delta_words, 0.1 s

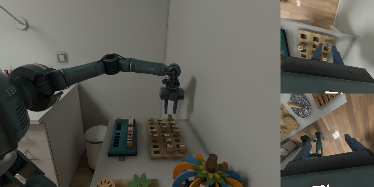R -208 142 -50, 0 100 0, -22 0 -97, 110. L 157 379 722, 0 100 -1, 100 0 3, 32. Base. Camera 432, 0 36 93, 100 -1 0

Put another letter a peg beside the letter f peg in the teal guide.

L down 2 away 1 tipaway 0
